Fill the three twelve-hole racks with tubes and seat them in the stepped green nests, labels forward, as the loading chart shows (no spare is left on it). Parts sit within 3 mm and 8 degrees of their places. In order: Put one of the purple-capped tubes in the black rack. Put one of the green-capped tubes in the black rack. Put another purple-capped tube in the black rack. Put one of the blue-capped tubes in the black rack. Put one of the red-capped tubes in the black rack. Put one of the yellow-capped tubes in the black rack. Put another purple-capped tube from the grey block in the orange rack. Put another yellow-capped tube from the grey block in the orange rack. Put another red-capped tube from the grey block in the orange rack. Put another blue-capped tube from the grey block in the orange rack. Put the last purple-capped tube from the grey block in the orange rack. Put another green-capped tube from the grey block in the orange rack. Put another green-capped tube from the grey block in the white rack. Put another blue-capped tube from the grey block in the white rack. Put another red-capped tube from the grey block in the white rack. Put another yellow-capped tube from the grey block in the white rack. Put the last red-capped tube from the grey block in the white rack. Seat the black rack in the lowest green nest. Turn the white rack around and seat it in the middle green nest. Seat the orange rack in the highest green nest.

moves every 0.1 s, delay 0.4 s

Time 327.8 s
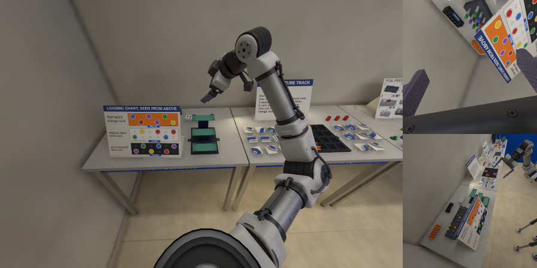C542 R505565374462576553461539416110e574584299

R503526475482522502500e510478482
R504526474483522501500e508481484
R505526475484521501500e507485485
R506525475485521500500e506486486
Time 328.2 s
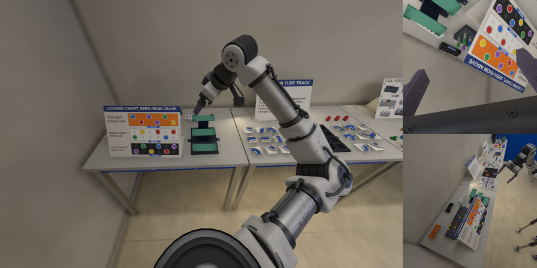C542 R504577363472587542434515426110e579577292

R507524476486521499500e505486487
R507522477487520499500e504485487
R508520478488519499500e504487487
R508518478489518498500e503489489
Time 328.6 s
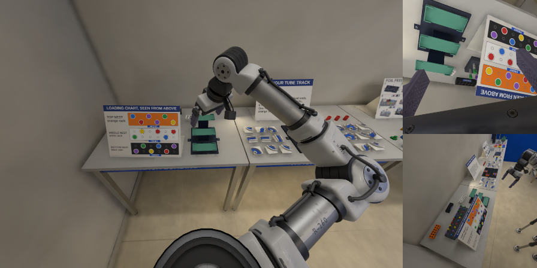C542 R506586354481593530416501445110e582570286

R508516479490517497500e502490491
R507515481491516498500e502492491
R507514483492515498500e502490490
R506512484493513498500
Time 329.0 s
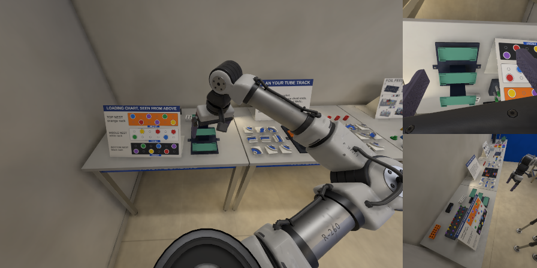C542 R509595345490598518404495472110e583565281

R505509486494511498500
R505508488495509498500
R505507490496508498500
R503505492497506498500
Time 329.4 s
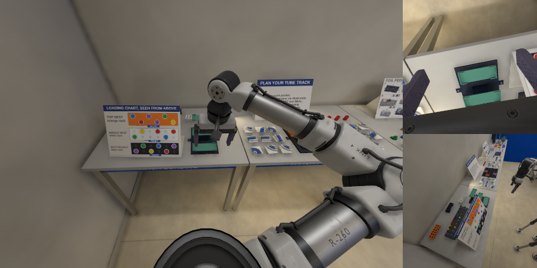C542 R512602336496600507400497497110e584561277

R502503495498505499500e500494496
R501502497
hold
hold
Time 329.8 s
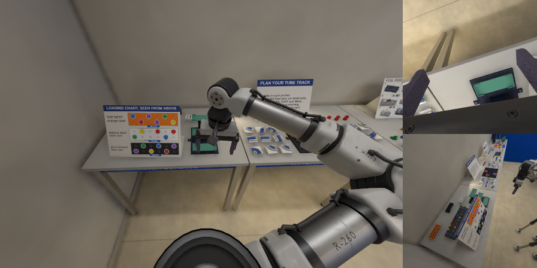C542 R514605332500600501400500509110e585560276

R500500500
hold
hold
R500495500
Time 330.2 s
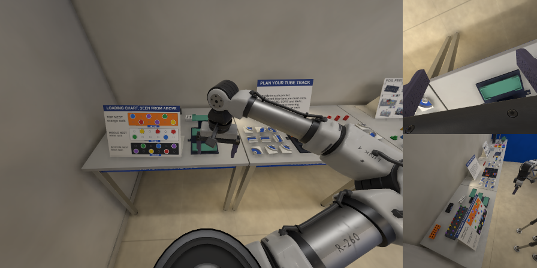C542 R515605331500600500401500511110e585559275

R500489500
R500482500
R500478500
R500479500
R500484500
R500492500
R500497500
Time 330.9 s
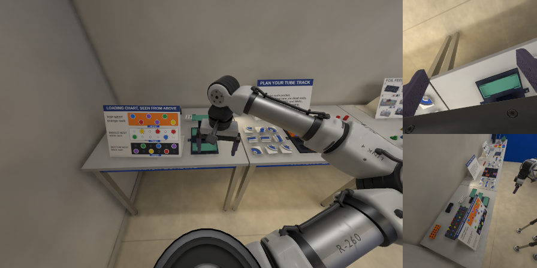C542 R515600331500600501401500511110e584556275

hold
hold
hold
B503502500
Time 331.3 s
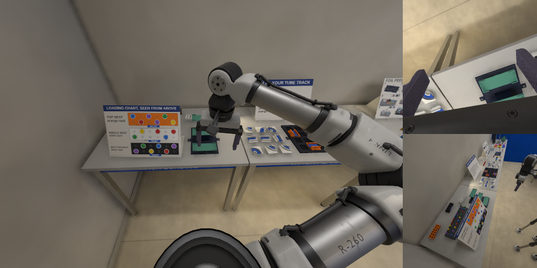C542 R515594331500600500401500512110e583555275

B508506499
B516512498
B524518497
B531523496
B537528495
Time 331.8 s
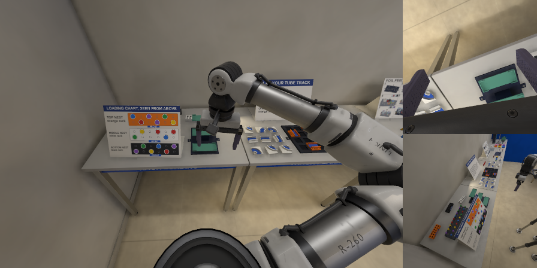C542 R515594331500600501401500512110e583555274

B542532495
B547535494
B552538494
B555541493
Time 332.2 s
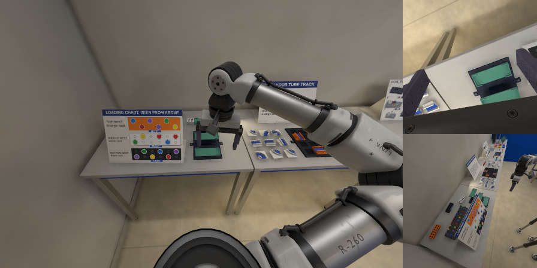C542 R514594331500600501401500512110e584555273

B558543493
B559544493
B559544493
B558544493
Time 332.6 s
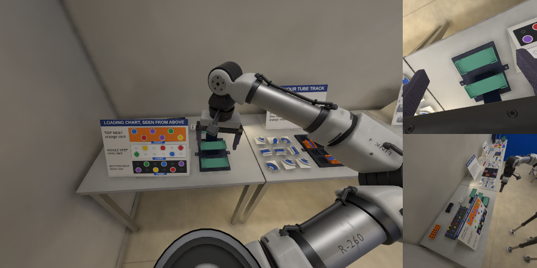C542 R515594331500600500401500512110e583555275

B557542493
B555541493
B551538494
B547535494
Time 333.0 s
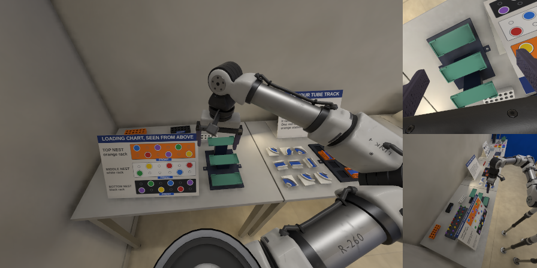C542 R515594331500600500401500512110e583555275

B542531495
B536527495
B529522497
B523517497
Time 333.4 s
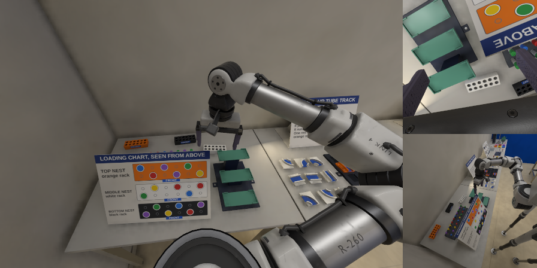C542 R515594331500600500401500512110e585555272

B516512498
B508506499
hold
R501499498500500500500
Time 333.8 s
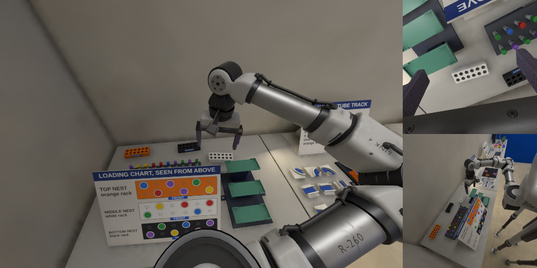C542 R515594331500600500401500512110e584555274

hold
hold
hold
hold
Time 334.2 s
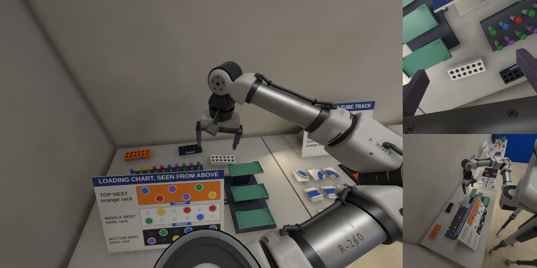C542 R515594331500600500401500512110e583555275

R500501500500501500460
R497506502500504500460
R493512505500509500460
R487521509500516500460
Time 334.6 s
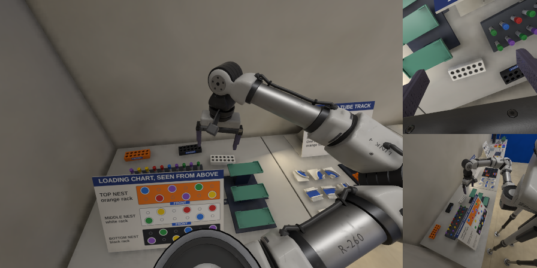C542 R515594331500600500401500512110e583555275

R483528513500522500460
R481533514499526500460
R480534515499527500460
R480535515500528500500e488498522
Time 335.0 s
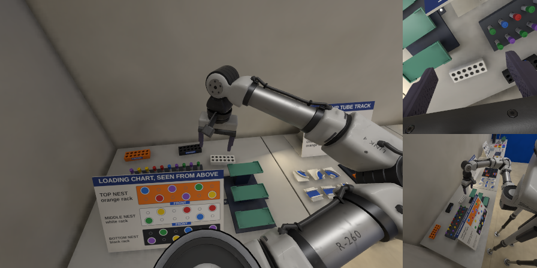C542 R511601333500600500404500528070e582554277

R480535515501528500500e487499522
R479534515500528500500e486502524
R479534515500527501500e485505525
R480535515500527501500
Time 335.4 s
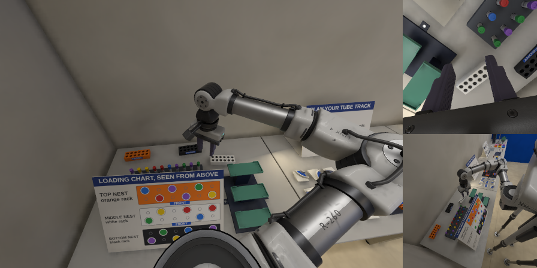C542 R503615339501600500422501563028e577554286

R480534514500527500500
R482531513500525500500
R485526511500521500500
R489519508500515500500
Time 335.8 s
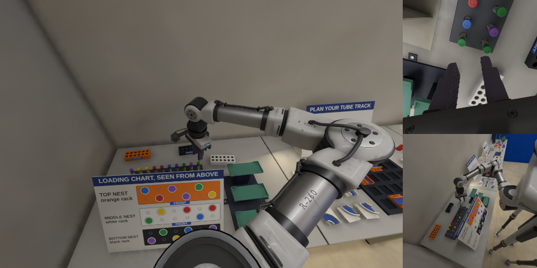C542 R496628345500600500448500585028e571555297

R493512506501510500500
R496506503501505500500
hold
hold
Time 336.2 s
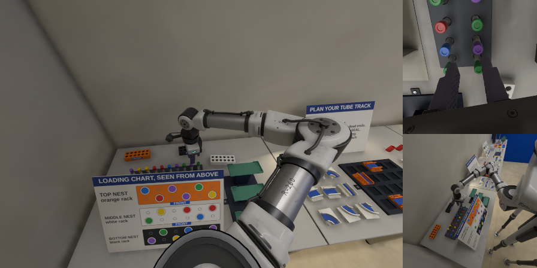C542 R489639350500600499477501597028e565560305

hold
R502500503
R503501506
R503506505
R501513502
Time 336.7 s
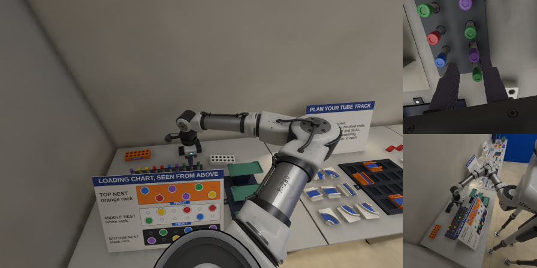C542 R488640350500600500480500598028e564561306

R500519500e498507504
R500522500e497508505
R500521500
R500519500
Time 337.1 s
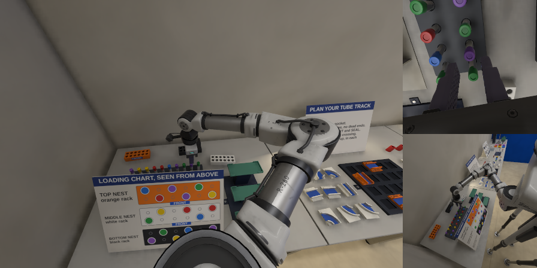C542 R489643352500600500480500598028e564562307

R500513500
R500507500
R500503500
hold
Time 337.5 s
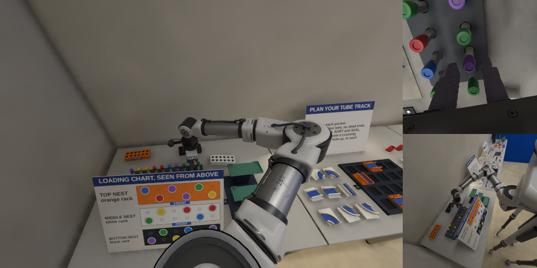C542 R489652352500600500480500598028e564566309

hold
R500500500500501500483
hold
hold
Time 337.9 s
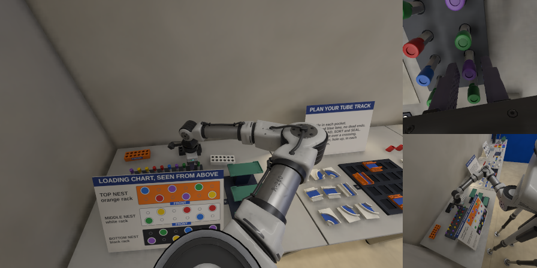C542 R489654352500600500479500598028e564567309

hold
hold
hold
R500498500
R500490500
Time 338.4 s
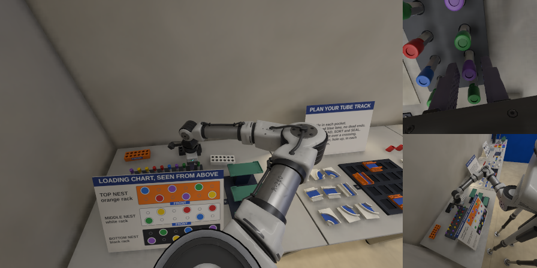C542 R489654352500600500480500598015e564567309

R500479500
R500465501e500480494
R501458504e500477493
R503465514e498485497
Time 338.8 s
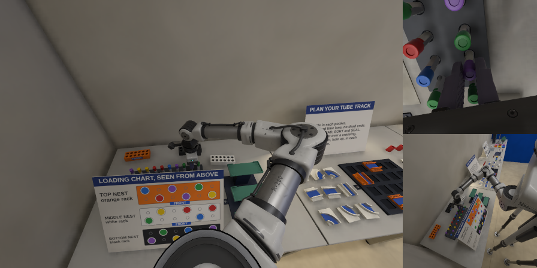C542 R489653352500600500480500598015e564567309

R505480526e494495504
R507496541e489505512
R509506552e485513518
R510512557e481516521
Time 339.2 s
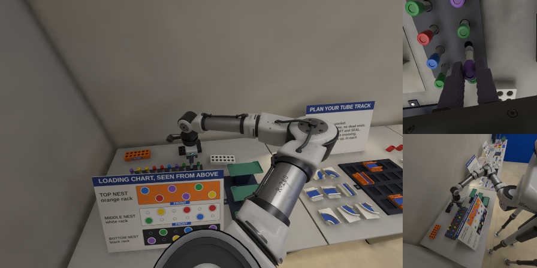C542 R490637354500600501481499598015e564560307

R511513557e478517522
R510512553e478517520
R508511546501500501500e479517518
R506509535e482511514
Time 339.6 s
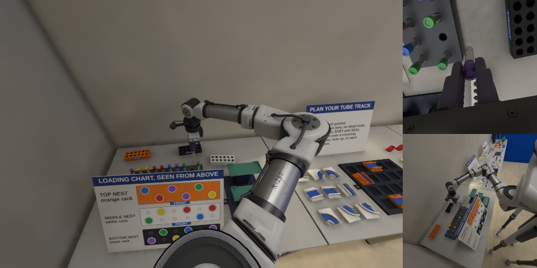C542 R493638374500600499481501598015e558564313

R505506523e488508509
R503503512
hold
hold
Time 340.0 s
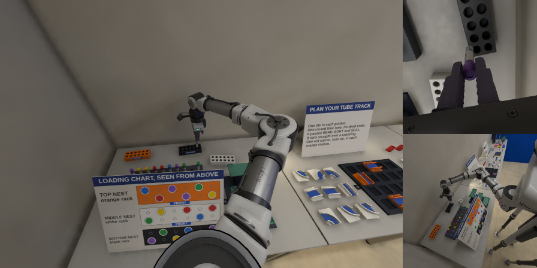C542 R496642392499600499480500598015e549570320

hold
R501505501
R502511501
R502517501
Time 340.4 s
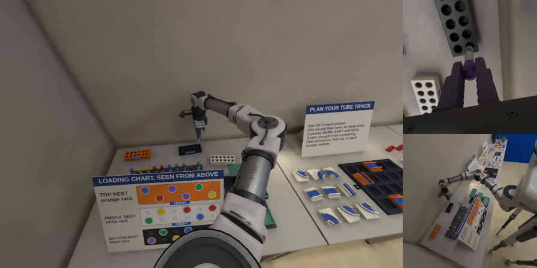C542 R497643396500600500480500598015e547571321

R501518501
R499518500
R499516500
R500511500
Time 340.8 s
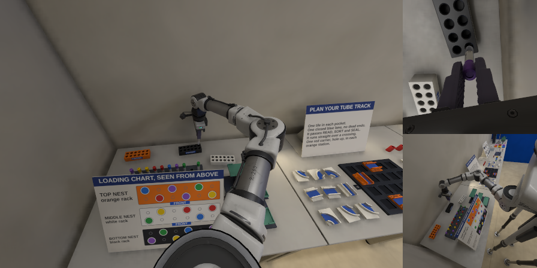C542 R498647396500600500480500598015e548573322

R500506500500500500513
hold
hold
hold
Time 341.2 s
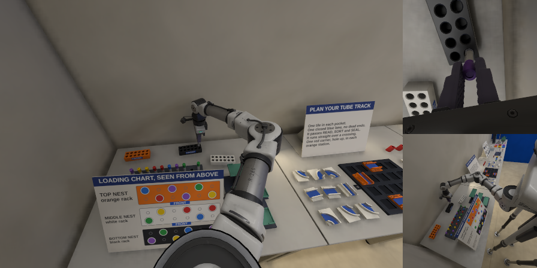C542 R498653396500600500480500598015e547577322

hold
hold
R500499500
R500492500e499491500
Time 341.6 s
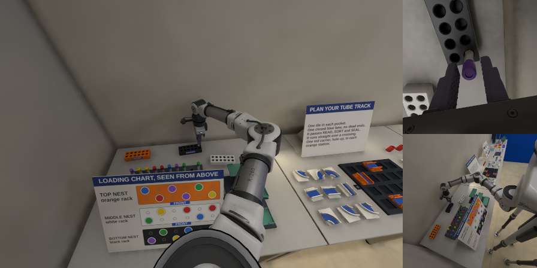C542 R498653396500600500480500598028e547577322

R500483499e500486499
R500473496
R501469490
R501477478
R500488467
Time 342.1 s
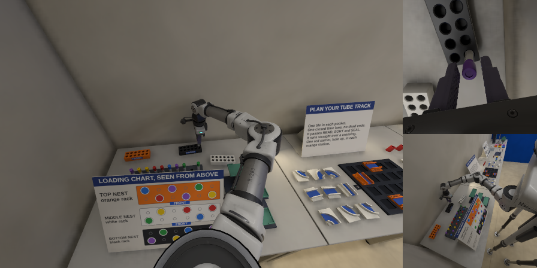C542 R498650396500600500480500598028e547574322

R500499456e525488480
R500504450e525487478
R500507446
R500508447
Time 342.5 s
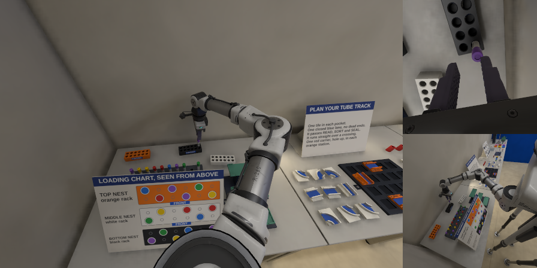C542 R498641388500600501480499598028e553569317

R500507453499499500500
R500507461e514494484
R500505471e509495489
R500504480
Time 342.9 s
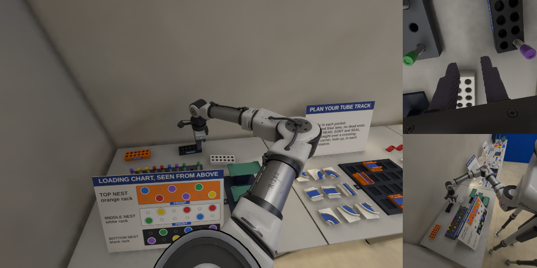C542 R498643369500600501480499598028e564565308

hold
R500501497
hold
hold
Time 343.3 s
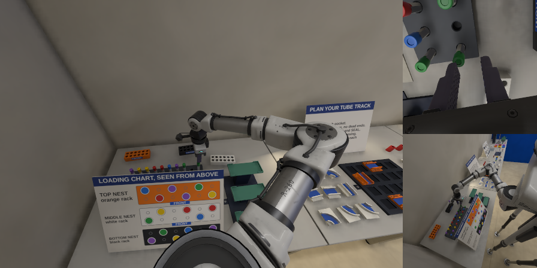C542 R498645354500600500479500598028e569563303

R500506500
R500512499
R500517499
R500517500
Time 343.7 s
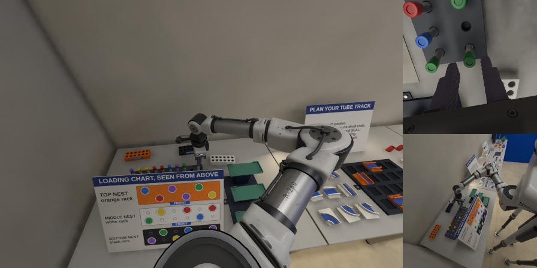C542 R498646353500600500480500598028e569563302

R500513501
R500507500
R500503500
hold
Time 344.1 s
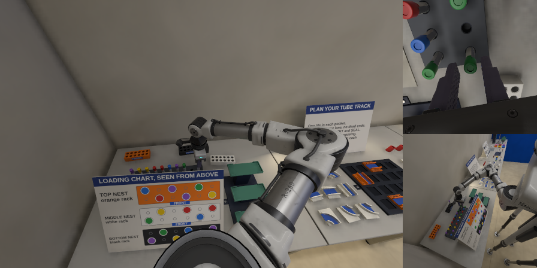C542 R498653353500600500479500598028e569567303

hold
R500500500500501499483
hold
R500500500500500500500
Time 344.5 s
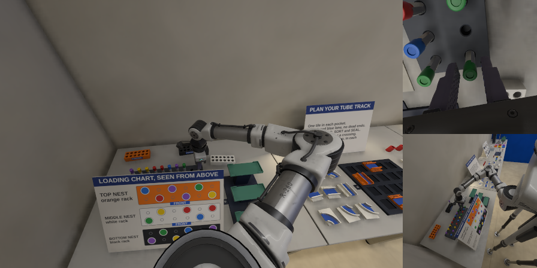C542 R498654353500600500479500598028e569568304

hold
hold
hold
R500498500
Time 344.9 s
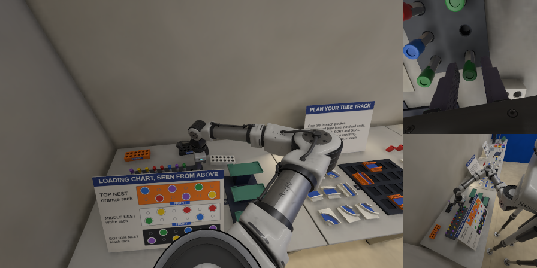C542 R498654353500600500480500598015e569568304

R500490500
R500479500e500486496
R499465501e498478495
R498458504
R493465513
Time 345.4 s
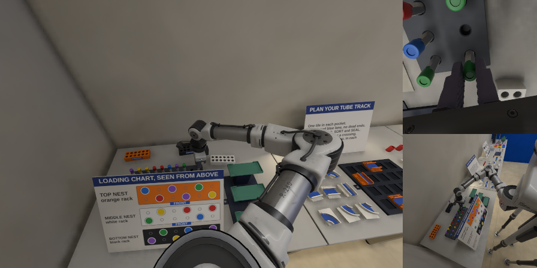C542 R498652353500600500480500598015e569567303

R487480523
R479496536
R474507545e467511534
R471513550e461514536
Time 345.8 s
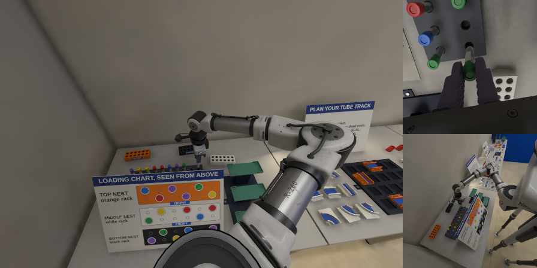C542 R497637355500600500480500598015e568560303

R471514550e459517534
R474513547e460516529
R478512541
R483509531
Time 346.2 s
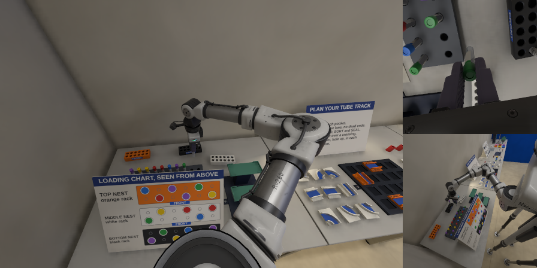C542 R487638372500600499480501598015e555563315

R489507520
R495503510
R498501504500500500500
R500500501
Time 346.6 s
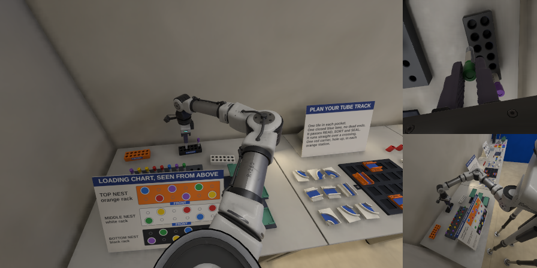C542 R478642387500600499480501598015e540570325

hold
hold
hold
R500504500
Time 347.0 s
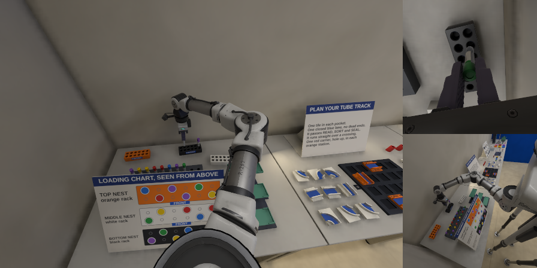C542 R476643391500600500480500598015e537571327

R500508501
R500513501
R500516501
R499518500
R499517500e498505501
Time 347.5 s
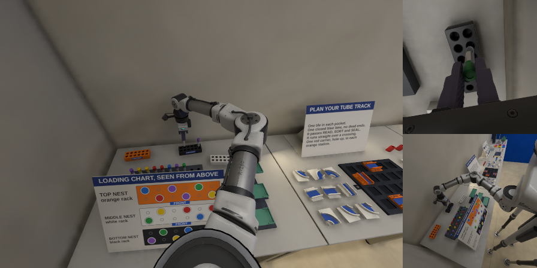C542 R476645391500600500480500598015e537572327

R500512500e498501501
R500505500500500500513e500502500
R500501500e500501500
Re501500499
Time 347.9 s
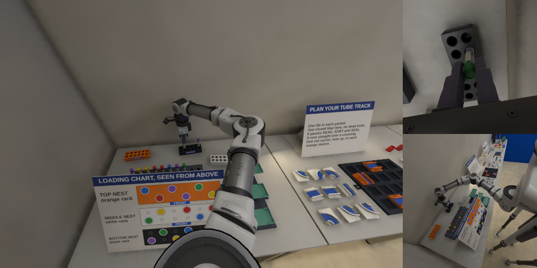C542 R476652392500600500480500598015e536575327

R500500500
R500499500
R500492499
R500483499
